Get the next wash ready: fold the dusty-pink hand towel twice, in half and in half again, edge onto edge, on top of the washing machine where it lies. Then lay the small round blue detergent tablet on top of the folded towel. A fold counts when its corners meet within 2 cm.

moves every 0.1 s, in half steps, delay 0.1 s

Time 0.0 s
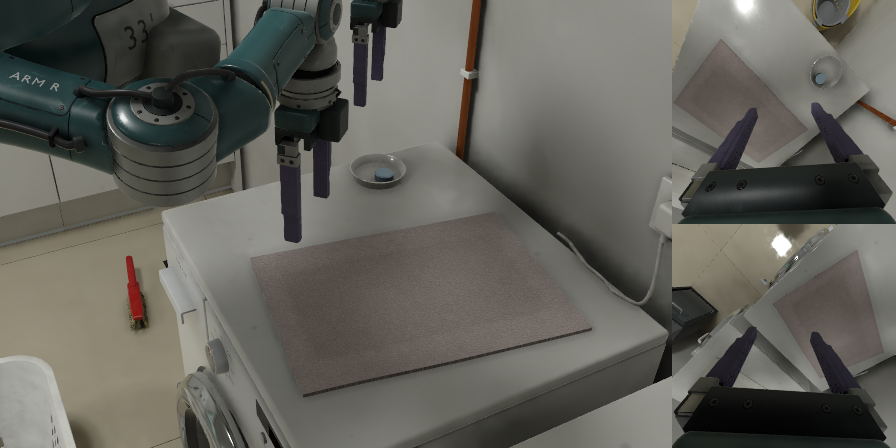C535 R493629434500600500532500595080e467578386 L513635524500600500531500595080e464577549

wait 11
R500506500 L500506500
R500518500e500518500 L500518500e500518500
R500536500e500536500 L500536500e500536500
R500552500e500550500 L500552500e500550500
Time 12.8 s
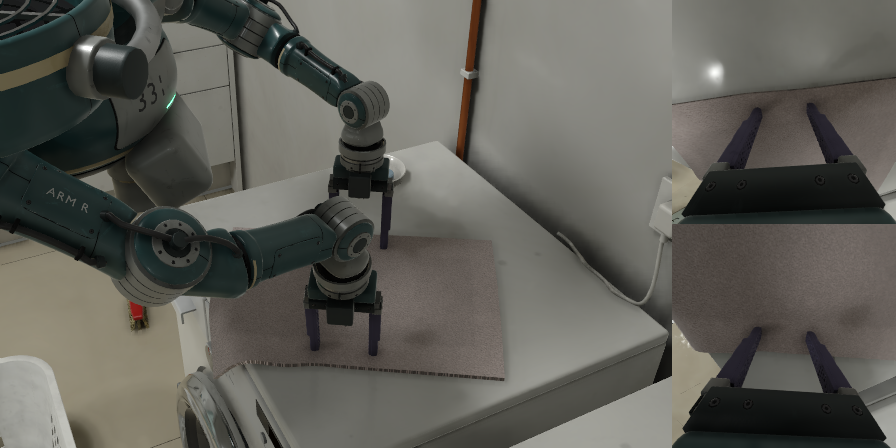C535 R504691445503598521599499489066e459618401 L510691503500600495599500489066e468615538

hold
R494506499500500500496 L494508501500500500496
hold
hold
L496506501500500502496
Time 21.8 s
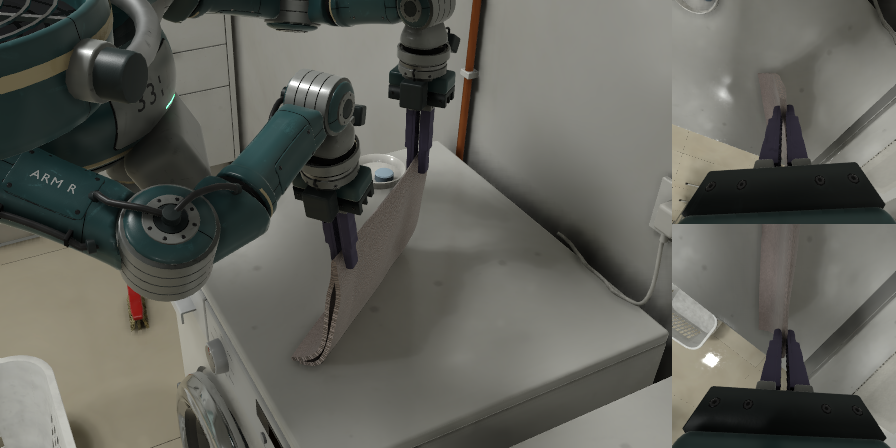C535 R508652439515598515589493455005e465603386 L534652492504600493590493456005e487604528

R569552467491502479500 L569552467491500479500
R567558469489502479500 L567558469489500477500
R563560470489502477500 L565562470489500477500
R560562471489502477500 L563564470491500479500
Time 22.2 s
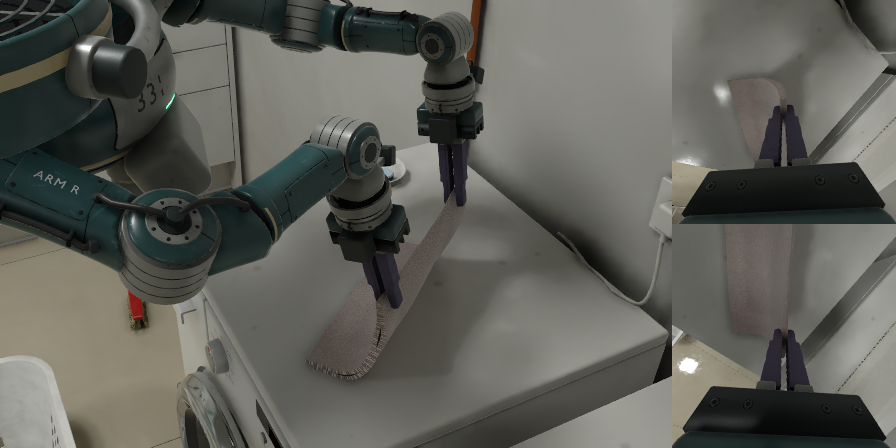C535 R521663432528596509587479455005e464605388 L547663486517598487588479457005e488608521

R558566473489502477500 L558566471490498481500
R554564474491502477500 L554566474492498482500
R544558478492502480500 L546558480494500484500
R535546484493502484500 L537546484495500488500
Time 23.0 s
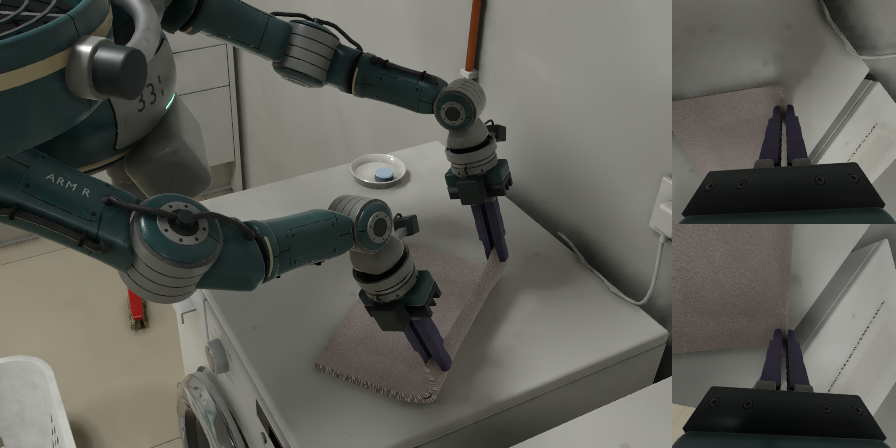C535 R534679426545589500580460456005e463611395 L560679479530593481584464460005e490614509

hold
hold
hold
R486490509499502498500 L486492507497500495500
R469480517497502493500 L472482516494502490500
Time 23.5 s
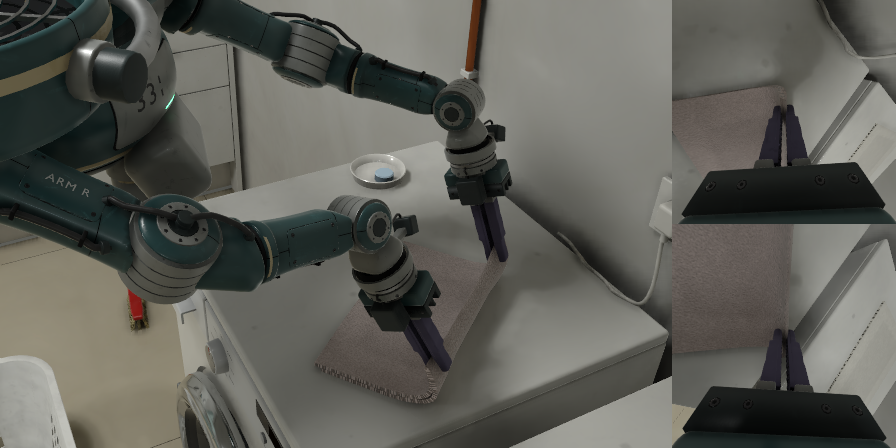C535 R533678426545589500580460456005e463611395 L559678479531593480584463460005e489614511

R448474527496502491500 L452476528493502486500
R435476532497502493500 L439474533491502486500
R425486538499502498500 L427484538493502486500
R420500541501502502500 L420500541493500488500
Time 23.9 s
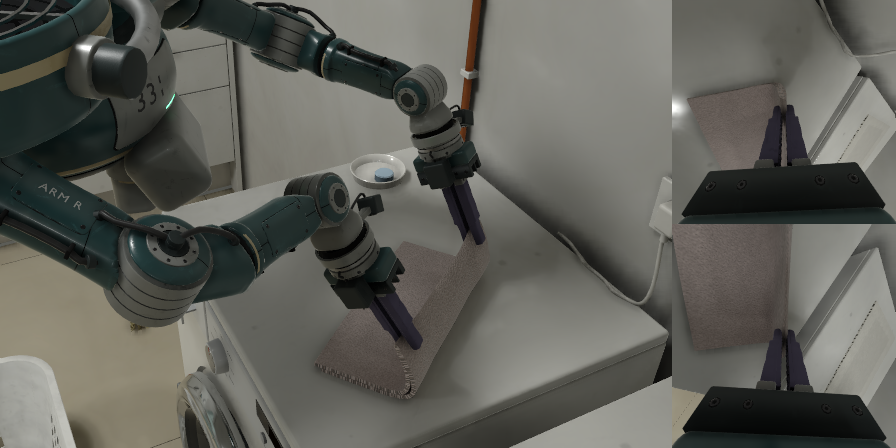C535 R521674433549587498578455456005e461613389 L548674485540588475579453461005e478614530

R423522539505500512500 L423522539496500493500
R428538536509498521500 L428538534
R444546530511498523500 L444544528
R457544525509498521500 L456546522
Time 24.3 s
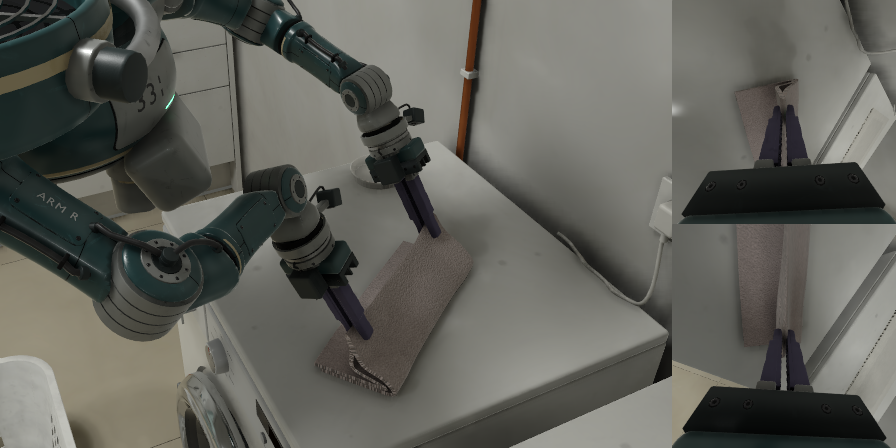C535 R507680440540592502582466454005e458617389 L534680492543586474578450462005e468610541

R472538516507498514500 L470540515
R481530510504498509500 L481530510
R491518504503498505500 L490518506
hold
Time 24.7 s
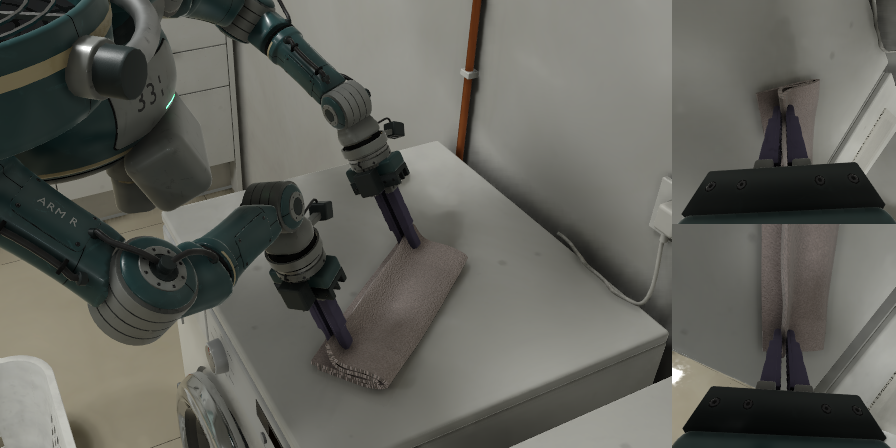C535 R503686442533594506585473454005e457620391 L530686495543586474578450462005e465610542

hold
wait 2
R498500500500500502535 L500500500500500500536
R498496500 L500496500
R498490500 L498490501
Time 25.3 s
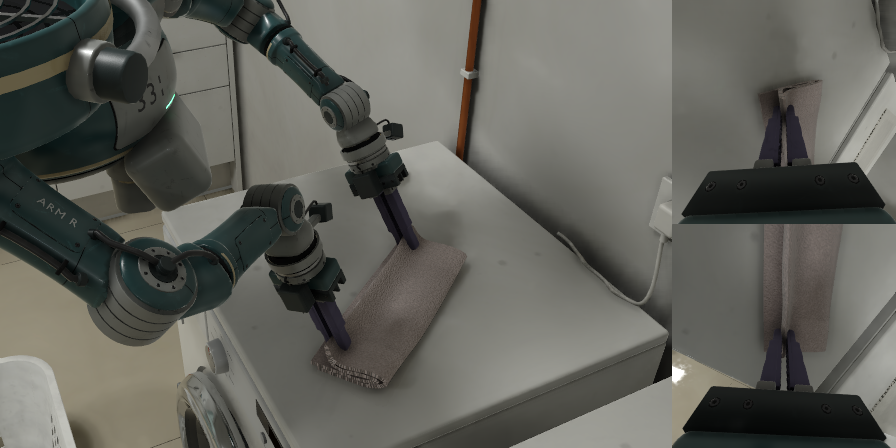C535 R503686442532594506585474454010e457619390 L530686495543586474578450462007e465610542

R497480497 L495482503
R495466497e500496490 L493468504
R493452496 L489456510
R493434488500500502500 L489438528498492508500
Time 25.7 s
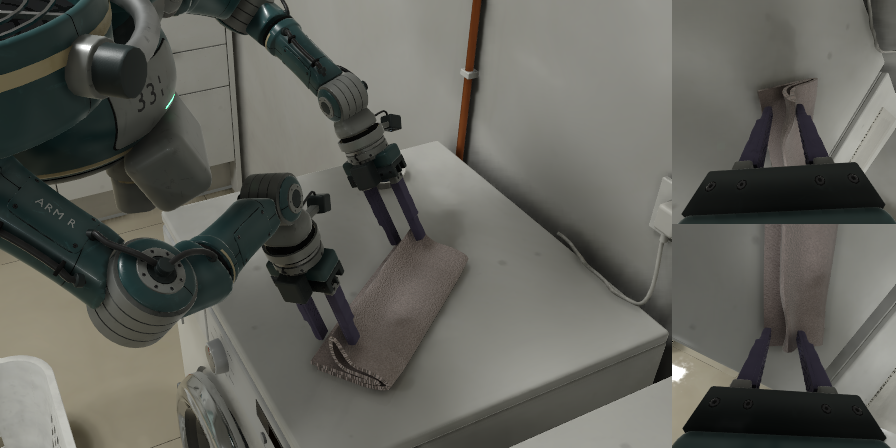C535 R502680441532594506585474454040e457618388 L528680496543586474578450462041e465605545

R492420473497500503500 L490428549496480518500
R488430454496502507500 L491442582497466528500
R484454439493502511500 L489470608498454536500
R480476429493500513500 L485492622501446539500
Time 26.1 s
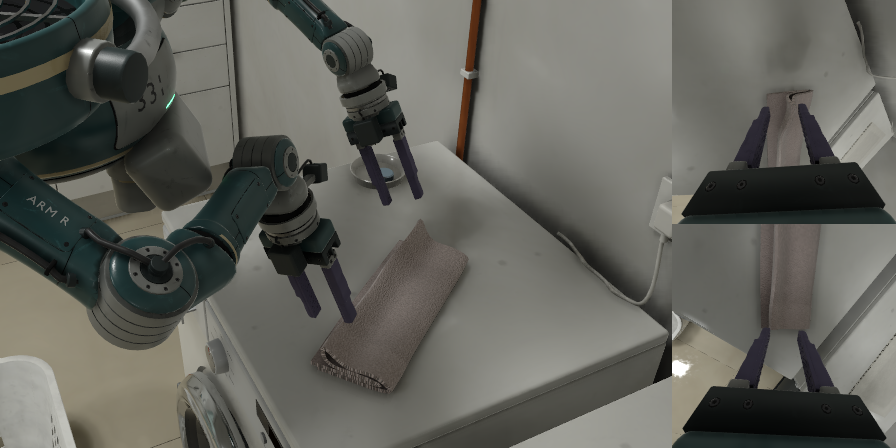C535 R499667433528596504586477454040e458613381 L526670511533592480591464480042e465589549

R480482427493500513500 L485498624501444539500
R481484426493500513500 L485504624505442538500
R481484426493502511500 L485506624508442535500
R479484425493502513500 L482514619511444531500
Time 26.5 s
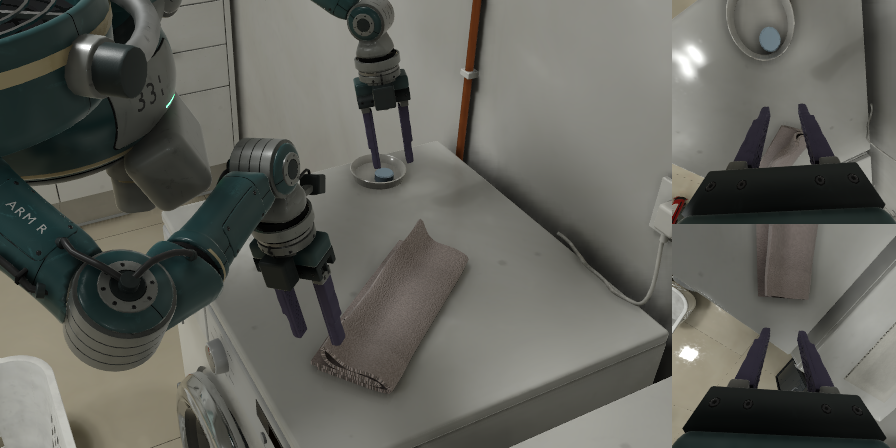C535 R496663419521598500587481455040e455609371 L524670535514599491598488517042e465588549

R479482425493500513500 L484522611512448528500
R483480432493500511500 L488538575509464521500
R486480445496500509500 L493546539507480512500
R491486467 L495536513
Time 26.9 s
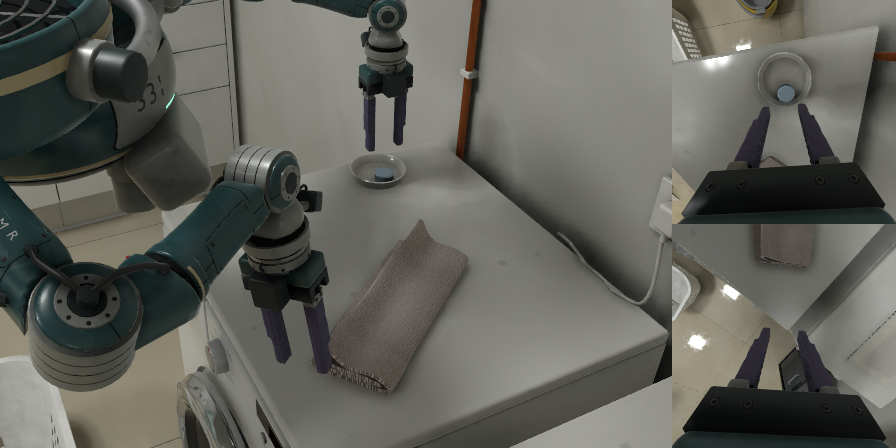C535 R492659406514599496588486455040e452606363 L521676551500600498591500542042e469599545

hold
L500504500502500500500
hold
hold
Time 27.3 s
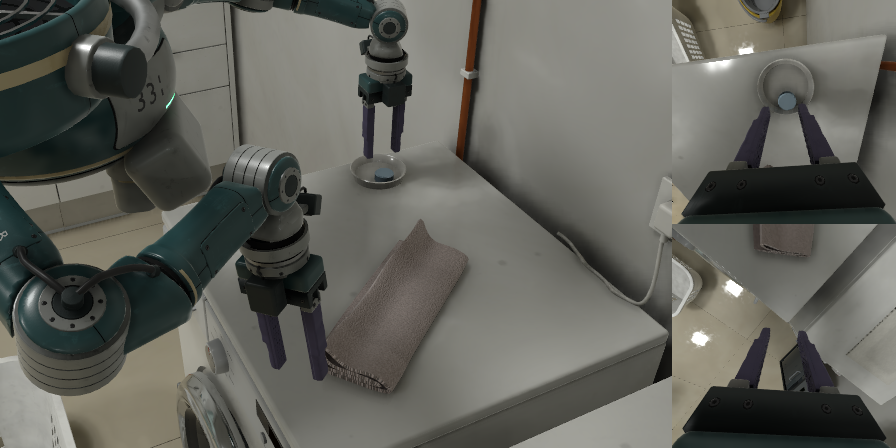C535 R491659404513599496589487456040e451605362 L521678551500600500591500542042e469600545

hold
L523492462497486495500
L549484423496472491500
L563478398493464488500
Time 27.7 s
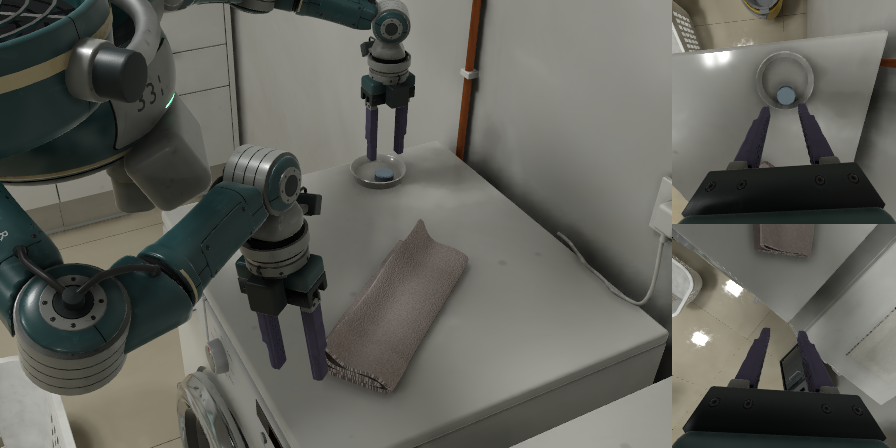C535 R491659404513599496589487455040e451605362 L525676544503600498587499550042e470601543

L564478396493462488500
L560482395490464489500
L554486392490464489500
L545492387488464489500
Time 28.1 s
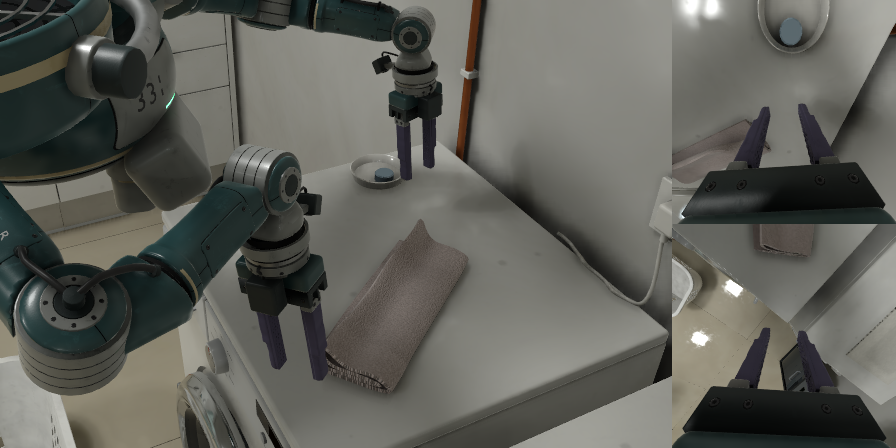C535 R492659404513599496589487455040e451605362 L537673524511599494571496570042e476607537

L535498385488464489500
L528504381486466489500
L520512381488470491500
L506530388490476491500
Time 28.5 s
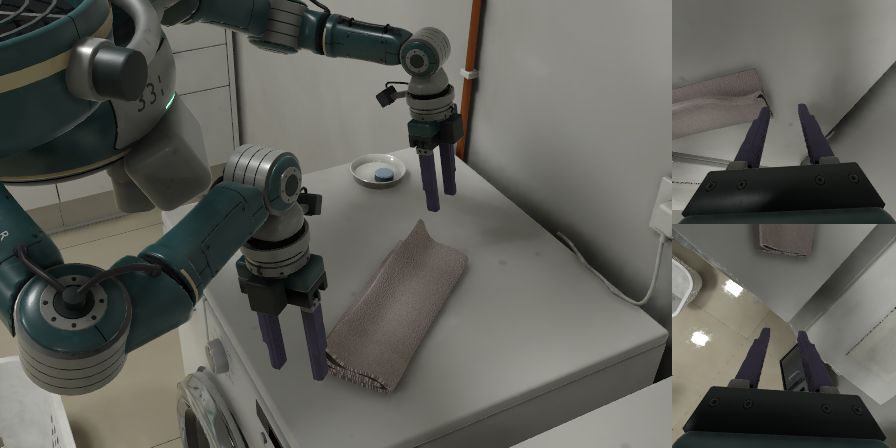C535 R492659404513599496589487455040e451605362 L543673501519598490553498585042e480613528

L487548407491482494500
L461558450495490497500
L443556491
L442544517
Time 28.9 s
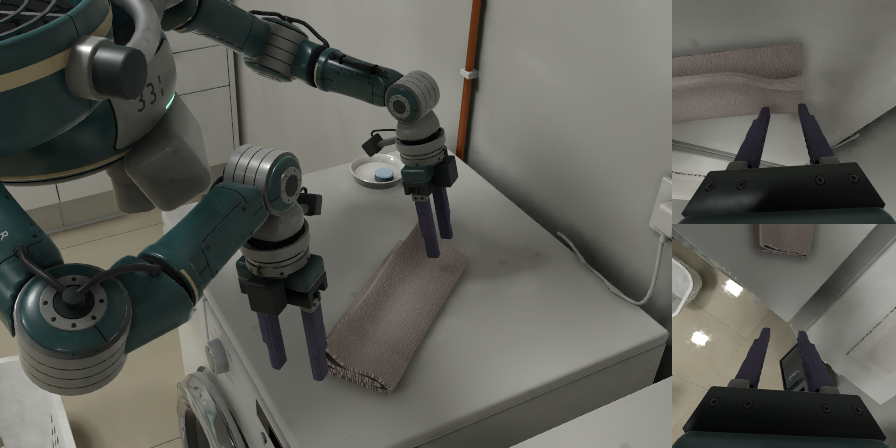C535 R492659404513599496589487455040e451605362 L537683489523597489546499589042e477619526

L454530520
L470518515
L479512511
L486508507
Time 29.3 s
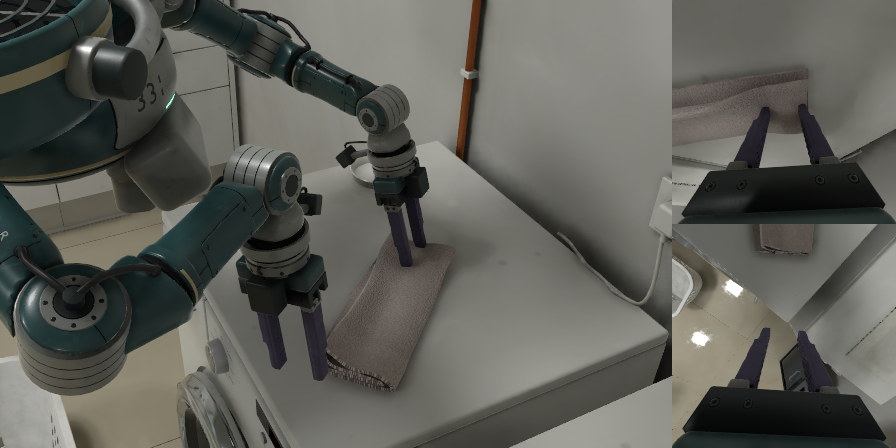C535 R492659404513599496589487455040e451605362 L530687492524596488546500589041e472620531

L493506504
hold
hold
L497498503
L495490503
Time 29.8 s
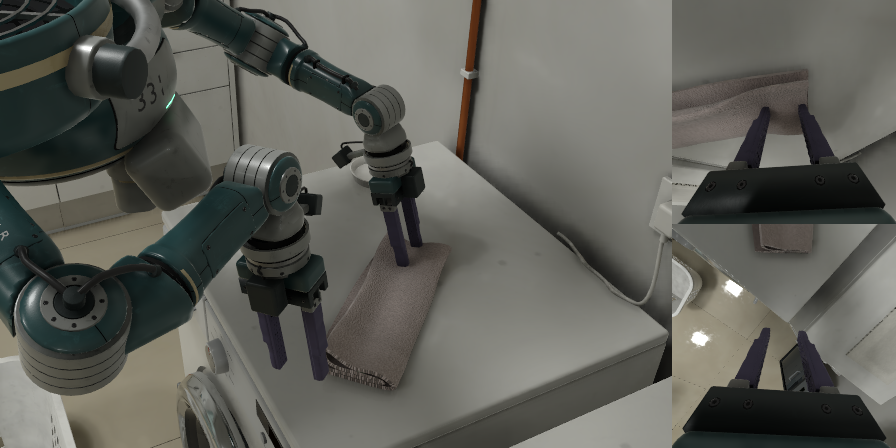C535 R492659404513599496589487455040e451605362 L530688492523596488546500589041e471619531

L495480503
L495472505
R500498500 L496460507
L493452513
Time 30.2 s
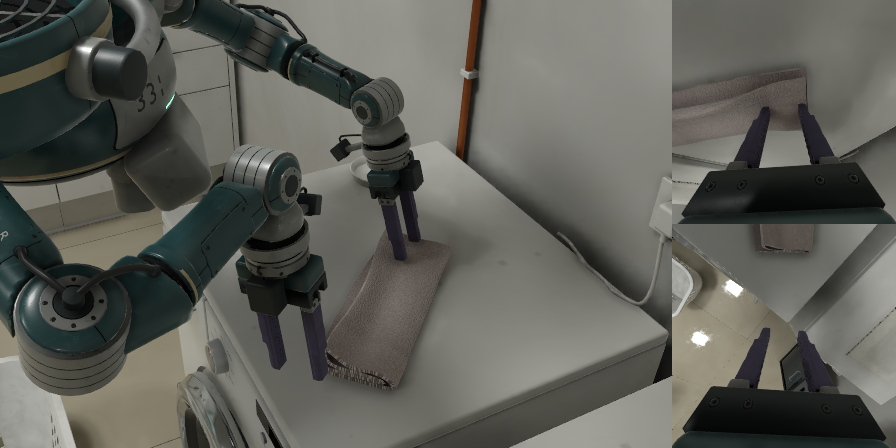C535 R491659404513599496589487455040e451605362 L529683493523597488546500589042e471617534

L490446514
L490450516
L493468511
hold
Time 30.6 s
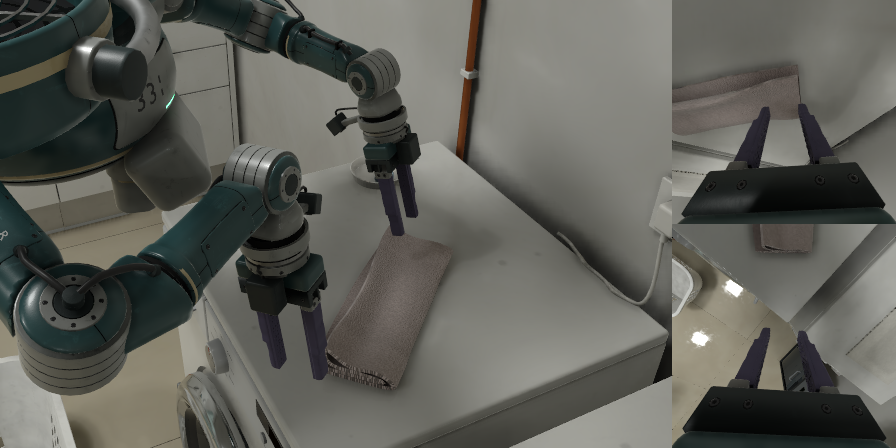C535 R491659404513599496589487455040e451605362 L527673496523597488546500589042e470611538

hold
hold
L498500536505514503500
L493500574510528509500
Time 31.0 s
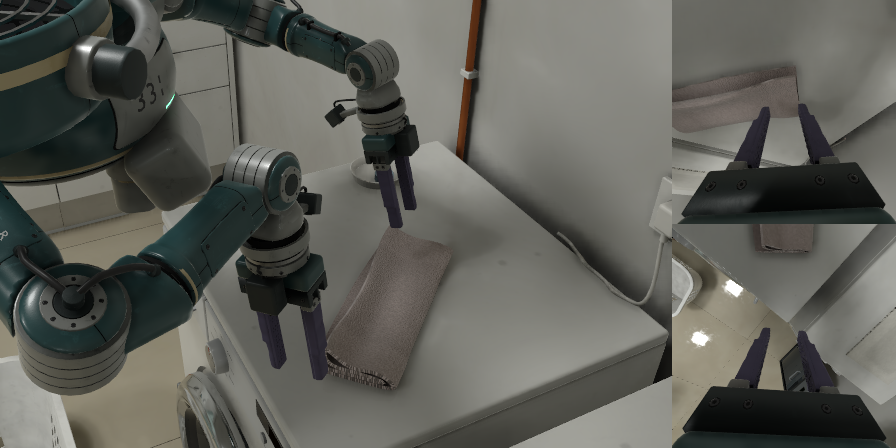C535 R491659404513599496589487455040e451605362 L527673496523597488547500588042e470610539

L491498601514536510500
L491498601514538511500
L489500598514538511500
L489500598512538511500
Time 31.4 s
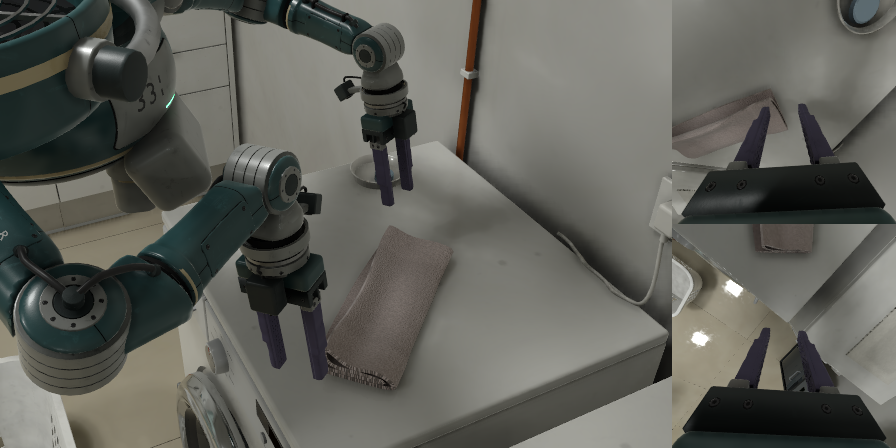C535 R491659404513599496589487455040e451605362 L525672515514599492567496574042e468601545

L489502600512536511500
L490502604511536513500
L488508604509536512500
L488514602507532512500
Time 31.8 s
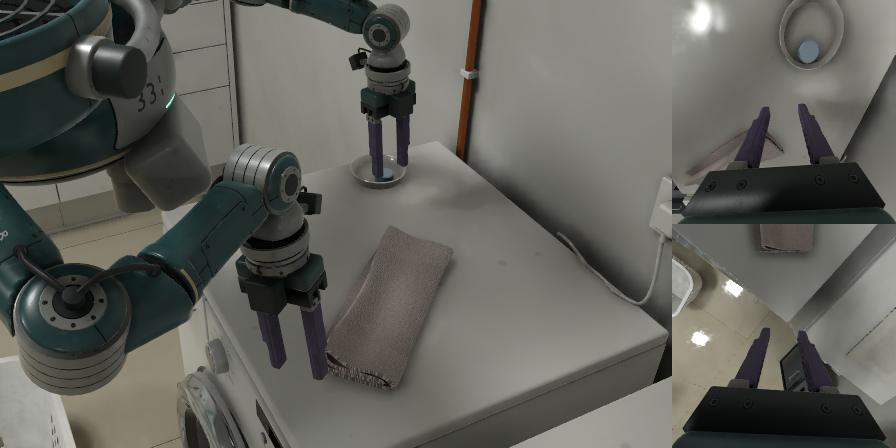C535 R491659404513599496589487455040e451605362 L523673535504600497583498556042e468598546

L489522588504522507500
L493528564503510503500
L498520534
L501508513
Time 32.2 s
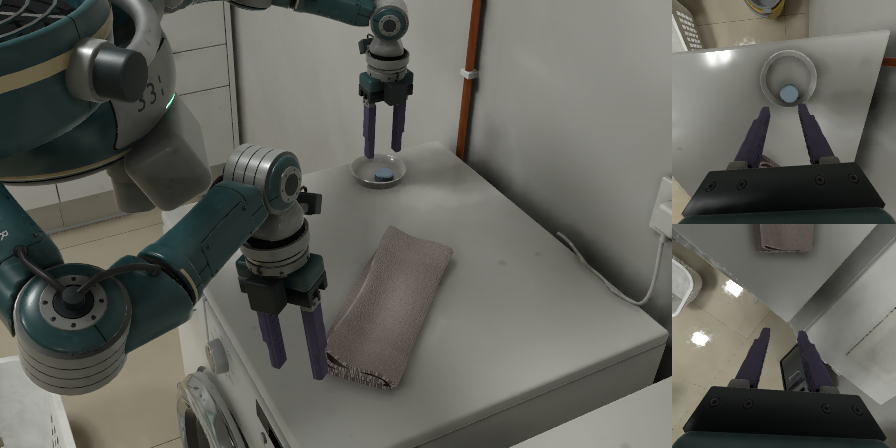C535 R491659404513599496589487455040e451605362 L521677550500600499589501545042e468601545

L501502502
hold
hold
L503524503
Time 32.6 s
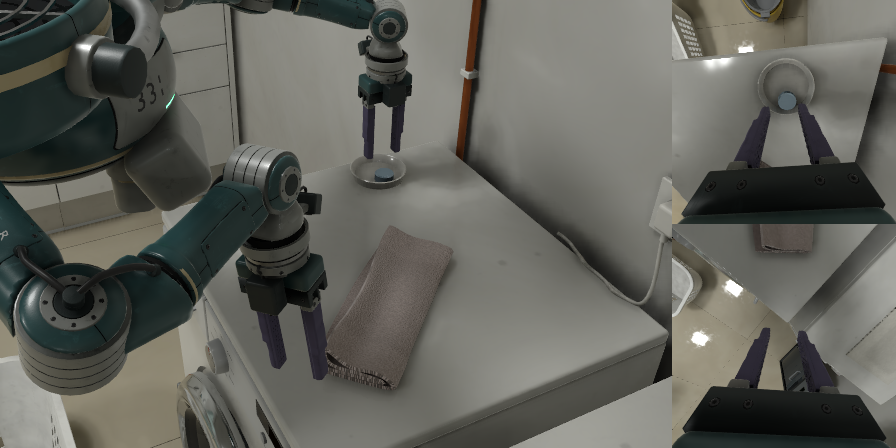C535 R491659404513599496589487455040e451605362 L521678551500600500589500545042e468601545

L509546506
L508552502
L504542501502500500500
L502532500
